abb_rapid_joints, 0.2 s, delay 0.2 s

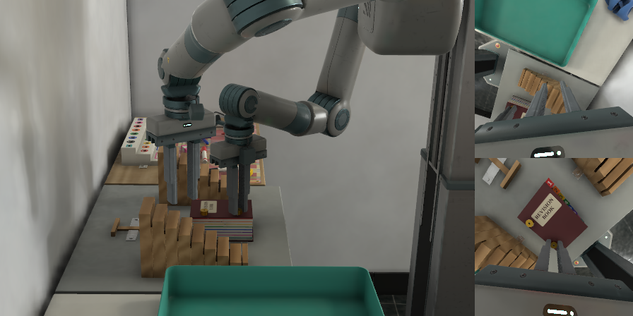R joints 11 -5 -44 101 4 -112 101, 405 49 83, 0 0 -100, -82 -57 0, 17. L joints 89 48 -120 113 75 -62 -169, 519 274 211, 1 0 -100, 85 53 0, 34. Torso joints 904. Base. Camera 427 1567 760, -1 -94 -34, -100 1 1
T_ROB_R: MoveAbsJ [10.7,-4.9,-43.5,101.2,4.1,-112.1,100.5], vmax, fine, tool0;
T_ROB_R: g_MoveTo 16.6;
T_ROB_L: MoveAbsJ [88.6,47.6,-119.8,112.9,75.4,-62.0,-168.7], vmax, fine, tool0;
T_ROB_L: g_MoveTo 34.0;
Set_torso [903.9];
Set_base [0.0,0.0,0.0];

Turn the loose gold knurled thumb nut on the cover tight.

T_ROB_R: MoveAbsJ [19.6,2.4,-55.9,101.2,18.3,-109.4,68.3], vmax, fine, tool0;
T_ROB_R: g_MoveTo 31.6;
T_ROB_L: MoveAbsJ [88.7,47.6,-119.8,113.0,75.5,-62.1,-168.7], vmax, fine, tool0;
Set_base [0.2,0.0,0.0];
